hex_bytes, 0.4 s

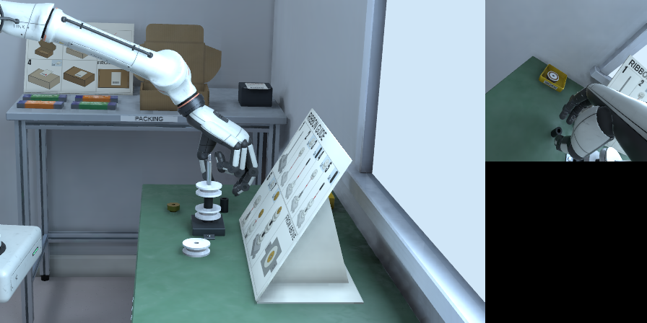R -20 555 1787, -1 100 0, 100 1 -8, 36, tips 21 38 177, 34 95 178, 9 95 178, -14 57 94, -31 56 85. Camera 621, 1 27 96, 100 -4 0

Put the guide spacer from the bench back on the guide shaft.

801804974800800801D1E7FE8578067F97BC8088007AD800800800800800800800
